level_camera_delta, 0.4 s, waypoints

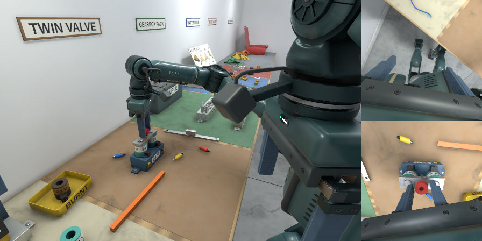R -118 332 589, 1 100 1, -17 1 -99, 36. L 125 195 177, 0 100 0, 2 0 100, 110. Base. Camera 453, 0 45 89, 100 0 0

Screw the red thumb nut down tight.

R500500500500439500481 L500500500 B500500500
